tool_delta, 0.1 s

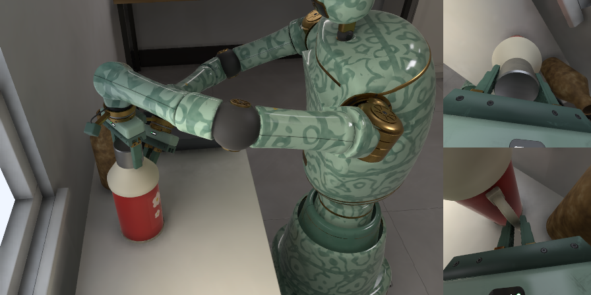R -214 848 877, -36 72 -60, -86 0 51, 13. L -223 700 776, -1 100 -1, -68 0 73, 66. Base. Camera 1688, 0 66 75, 100 0 0

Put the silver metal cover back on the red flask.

R500501501500499499487 L501501504501499500490 B500500500
